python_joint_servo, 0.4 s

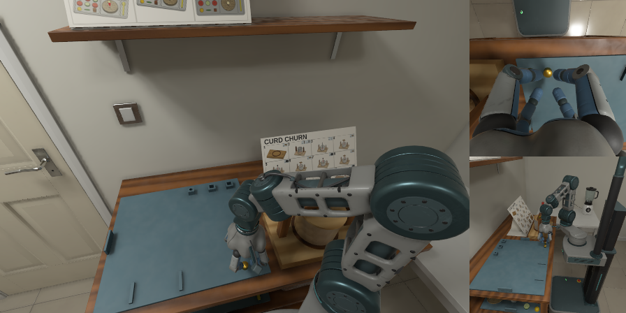R joints 55 -102 -7 138 1 49 4, 322 42 76, 0 -1 -100, 73 69 0, 36, tips 0 -27 157, 28 0 158, 0 28 157, -27 0 158. Torso joints 581. Base. Head -13 38. Camera 25 144 706, 77 -18 -62, -23 -97 0
arm.servo_j([0.955, -1.784, -0.129, 2.409, 0.009, 0.863, 0.066])
arm.gripper.move(0.036)
arm.move_thumb(0.000, -0.027, 0.157)
arm.move_index(0.028, 0.000, 0.158)
arm.move_middle(0.000, 0.028, 0.157)
arm.move_ring(-0.027, 0.000, 0.158)
torso.move(0.581)
base.move(0.000, 0.000, 0.000)
head.move(-0.228, 0.664)

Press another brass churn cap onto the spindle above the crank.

arm.servo_j([0.970, -1.787, -0.096, 2.417, -0.001, 0.818, 0.058])
arm.move_index(0.027, 0.000, 0.158)
arm.move_middle(0.000, 0.028, 0.158)
arm.move_ring(-0.028, 0.000, 0.158)
head.move(-0.226, 0.663)
